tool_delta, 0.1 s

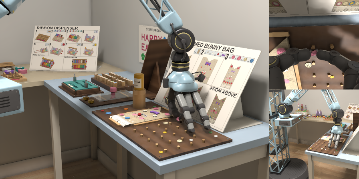R 157 411 1153, 1 100 -1, 42 -1 -91, 11, tips 0 -19 158, 30 118 162, 0 15 160, -30 117 163. Base. Camera 426, 0 26 97, 100 0 0

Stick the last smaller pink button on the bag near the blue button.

R484490478500500482497t500501500i500499501m500499499r500500500 B500500500
